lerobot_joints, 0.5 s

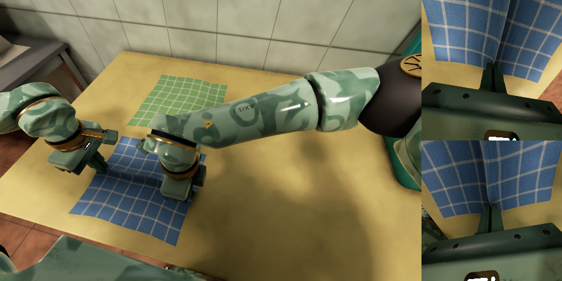R joints 104 -11 -106 100 -117 88 -6, 331 115 806, -1 0 -100, 100 3 -1, 2. L joints 103 89 -110 139 -133 91 115, 331 353 807, 1 0 -100, -100 -1 -1, 2. Torso joints 223. Base. Head 15 55. Camera 188 19 1245, 55 15 -82, 26 -97 0
{"right_j1.pos": 104.0, "right_j2.pos": -11.1, "right_j3.pos": -106.0, "right_j4.pos": 99.6, "right_j5.pos": -117.3, "right_j6.pos": 87.7, "right_j7.pos": -6.3, "right_grip.pos": 2, "left_j1.pos": 103.2, "left_j2.pos": 89.3, "left_j3.pos": -110.5, "left_j4.pos": 138.9, "left_j5.pos": -133.2, "left_j6.pos": 91.2, "left_j7.pos": 115.4, "left_grip.pos": 2, "t1.pos": 222.6, "forward.pos": 0.0, "left.pos": 0.0, "turn_left.pos": 0.0, "pan.pos": 15.0, "tilt.pos": 55.0}

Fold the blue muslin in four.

{"right_j1.pos": 108.4, "right_j2.pos": -10.4, "right_j3.pos": -102.1, "right_j4.pos": 101.0, "right_j5.pos": -113.8, "right_j6.pos": 90.8, "right_j7.pos": -8.0, "right_grip.pos": 1, "left_j1.pos": 106.9, "left_j2.pos": 90.8, "left_j3.pos": -104.7, "left_j4.pos": 140.8, "left_j5.pos": -129.6, "left_j6.pos": 99.7, "left_j7.pos": 110.7, "left_grip.pos": 1, "t1.pos": 222.8, "forward.pos": 0.0, "left.pos": 0.1, "turn_left.pos": 0.0, "pan.pos": 14.9, "tilt.pos": 54.9}
